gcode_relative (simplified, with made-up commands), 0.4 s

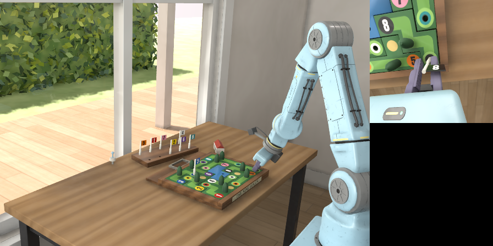R 428 -185 825, 45 -3 -89, 6 -100 6, 18. Base. Camera -131 1047 1407, 56 -77 -31, -80 -60 5

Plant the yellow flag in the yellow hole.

G91 G1 X-0.8 Y-3.4 Z0.3
